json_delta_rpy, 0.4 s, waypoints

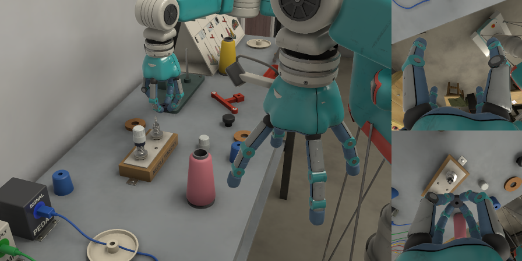R 575 -173 133, -1 0 -100, -85 52 1, 18, tips 0 -15 122, 16 0 121, 0 16 122, -16 0 122. L 445 304 283, 0 0 -100, 0 -100 0, 126, tips 0 73 123, 73 0 123, 0 -73 123, -73 0 123. Base. Camera 612 698 599, -11 -84 -52, -99 13 -1

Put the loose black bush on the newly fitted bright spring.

{"right": {"position": {"x": 19.7, "y": -20.0, "z": -22.6}, "rotation": {"roll": 0.0, "pitch": -0.3, "yaw": 4.2}, "grip": 0.02, "thumb": {"thumb_x": 0.0, "thumb_y": 9.2, "thumb_z": -5.2}, "index": {"index_x": -12.3, "index_y": 0.0, "index_z": -5.8}, "middle": {"middle_x": 0.0, "middle_y": -14.8, "middle_z": -8.1}, "ring": {"ring_x": 12.3, "ring_y": 0.0, "ring_z": -5.9}}, "left": {"position": {"x": -0.1, "y": 0.0, "z": 0.1}}, "base": {"forward": -0.1, "left": 0.0, "turn_left": 0.0}}
